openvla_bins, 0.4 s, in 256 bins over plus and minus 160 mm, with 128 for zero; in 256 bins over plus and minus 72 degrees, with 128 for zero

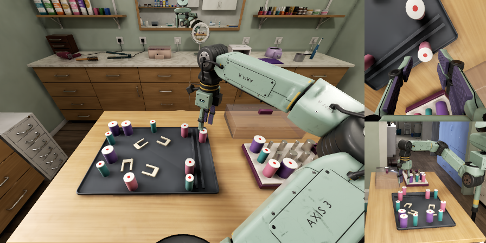R 89 4 573, 0 78 63, 58 -51 64, 45. Base. Camera 473, 0 -78 -63

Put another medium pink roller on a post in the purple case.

128 143 140 128 128 128 95 128 128 128
